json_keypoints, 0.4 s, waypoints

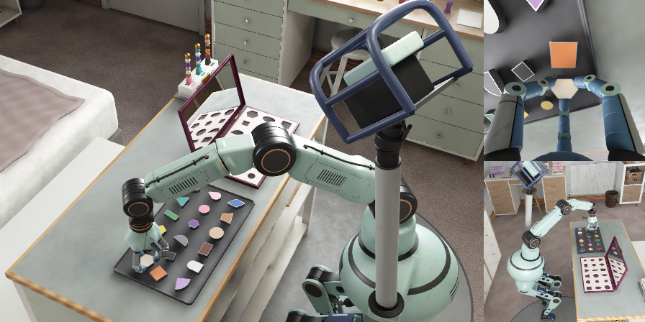R 509 362 29, 1 0 -100, 78 62 1, 34, tips 0 -25 146, 22 12 146, -22 12 146. Base. Camera -97 1076 1272, 30 -66 -69, -90 -44 2
{"arm": {"points": [507.8, 362.1, 148.7, 488.2, 345.5, 28.4, 530.5, 379.2, 29.0], "thumb": [0.0, -25.0, 146.1], "index": [22.1, 12.5, 146.3], "middle": [-21.6, 12.1, 146.0]}, "base": [0.0, 0.0, 0.000]}

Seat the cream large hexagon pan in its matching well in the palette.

{"arm": {"points": [507.2, 320.8, 177.7, 493.9, 308.0, 57.5, 523.6, 334.2, 58.0], "thumb": [0.0, -16.2, 143.1], "index": [10.7, 6.3, 141.4], "middle": [-10.0, 6.2, 141.4]}, "base": [-0.2, 0.0, 0.000]}
